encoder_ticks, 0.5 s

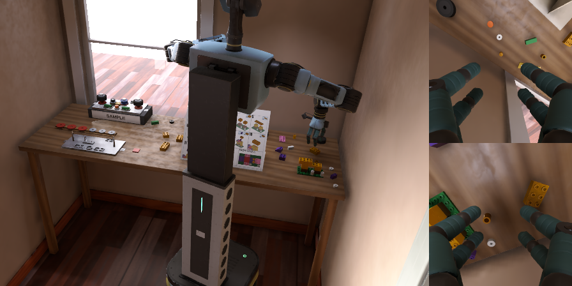R joints 55 61 -84 95 70 -67 46, 436 -317 913, -1 -1 -100, 99 -15 0, 45, tips 19 -31 131, 19 31 131, -19 31 130, -19 -31 131. L joints 65 49 -62 110 77 -104 18, 449 199 1124, 0 1 -100, -79 61 0, 47, tips 19 31 131, 19 -32 131, -19 -31 131, -19 31 131. Torso joints 863. Base. Camera -1383 -671 1904, 77 39 -50, 48 -88 5
2669,2744,1092,3134,2839,1282,2574,45,19,-31,131,19,31,131,-19,31,130,-19,-31,131,2788,2608,1347,3303,2929,867,2249,47,19,31,131,19,-32,131,-19,-31,131,-19,31,131,863,0,0,2048

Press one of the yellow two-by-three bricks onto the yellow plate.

2664,2540,1126,2800,2866,1307,2601,46,19,-32,131,19,32,131,-19,32,130,-19,-31,131,2787,2610,1348,3306,2930,867,2251,47,19,31,131,19,-32,131,-19,-31,131,-19,31,131,863,0,0,2048
